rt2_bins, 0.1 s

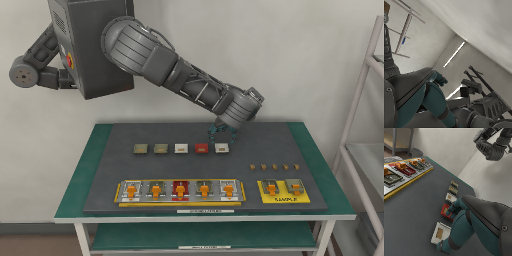R 449 -70 84, -1 0 -100, -82 58 1, 67, tips 15 6 125, 24 88 126, 6 87 126, -10 41 66. L 147 147 518, -40 -20 90, -79 57 -22, 96, tips 15 12 123, 21 -106 124, 4 -106 125, -13 -107 122. Base. Camera -231 -990 873, 42 73 -54, 87 -50 0

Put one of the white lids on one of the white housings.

0 129 130 122 127 128 133 78 128 128 128 128 128 128 128 128 128 128 128 128 128 128 128 128 128 128 0 128 128 128 128 128 128 128 128 128 128 128 128 128 128 128
